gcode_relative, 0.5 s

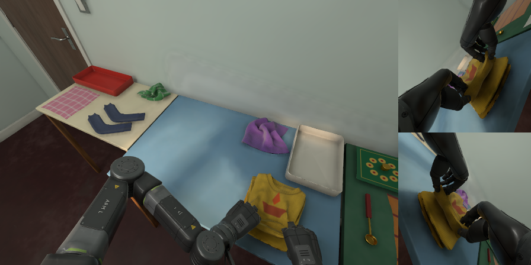R 424 -134 79, 49 0 -87, 75 51 42, 4, tips 17 36 125, 23 55 127, 4 54 127, -12 47 122, -28 49 109. L 422 -10 78, 48 0 -88, -76 51 -41, 3, tips 16 -37 124, 22 -57 127, 4 -54 127, -13 -47 122, -27 -49 110. Base. Camera 184 6 725, 57 34 -74, 46 -89 -5

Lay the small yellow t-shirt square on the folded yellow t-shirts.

T1 G91 G1 X0.8 Y-0.7 Z-1.2 A0.0 B0.0 C0.0 S0.0
T2 G91 G1 X-0.4 Y0.8 Z-0.2 A0.0 B0.0 C0.0 S0.0
